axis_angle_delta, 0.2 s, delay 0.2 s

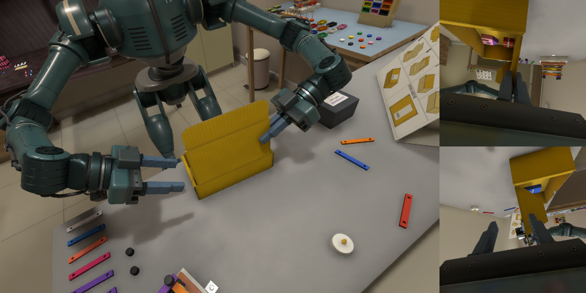R 575 -114 857, 5 83 -56, -100 4 -3, 58. L 557 113 836, 1 -87 -50, 99 -4 9, 6. Base. Camera 872 -85 1198, -67 18 -72, 40 91 -14

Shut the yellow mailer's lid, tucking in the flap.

right position: 3.4 4.5 5.3; rotation: -0.99 0.17 -0.02 17.0
left position: 0.0 0.0 -0.1; gripper: 0.0
base: 0.0 0.0 0.0
